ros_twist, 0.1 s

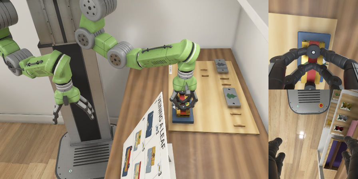R 316 38 92, 0 0 -100, 0 100 0, 126, tips 18 -74 147, 18 74 147, -18 74 147, -18 -74 147. L 313 497 75, 0 0 -100, -17 -98 0, 22, tips 19 19 145, 18 -19 146, -18 -6 145, -18 3 146. Base. Camera 1057 242 755, -79 6 -61, 12 99 -7

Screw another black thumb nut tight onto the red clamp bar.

right_twist: {linear: {x: 0.000, y: 0.000, z: 0.000}, angular: {x: 0.00, y: 0.00, z: 0.00}}
right_gripper: {position: 0.126}
right_thumb: {thumb_x: 0.000, thumb_y: 0.000, thumb_z: 0.000}
right_index: {index_x: 0.000, index_y: 0.000, index_z: 0.000}
right_middle: {middle_x: 0.000, middle_y: 0.000, middle_z: 0.000}
right_ring: {ring_x: 0.000, ring_y: 0.000, ring_z: 0.000}
left_twist: {linear: {x: 0.013, y: 0.023, z: 0.001}, angular: {x: 0.02, y: -0.03, z: -1.51}}
left_gripper: {position: 0.007}
left_thumb: {thumb_x: 0.000, thumb_y: 0.000, thumb_z: 0.000}
left_index: {index_x: 0.000, index_y: 0.000, index_z: 0.000}
left_middle: {middle_x: 0.000, middle_y: 0.000, middle_z: 0.000}
left_ring: {ring_x: 0.000, ring_y: 0.000, ring_z: 0.000}
cmd_vel: {linear: {x: 0.000, y: 0.000}, angular: {z: 0.00}}
